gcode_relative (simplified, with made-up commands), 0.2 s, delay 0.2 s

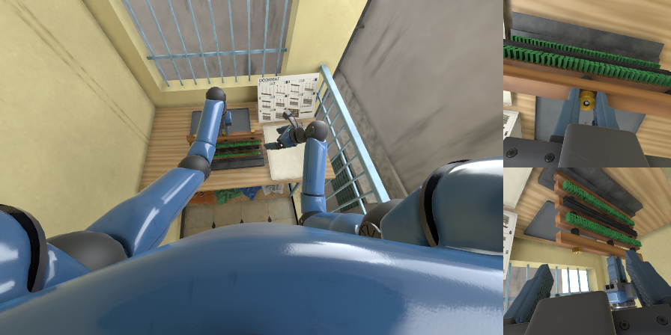R 535 -151 364, 46 51 -73, -75 66 -1, 94. L 652 82 290, 0 0 -100, -1 100 0, 21. Base. Camera 93 -6 988, 44 -4 -90, -10 -100 0

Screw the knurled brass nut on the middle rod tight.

T2 G91 G1 X0.7 Y0.0 Z0.0 A0.0 B0.0 C0.0 S30.7
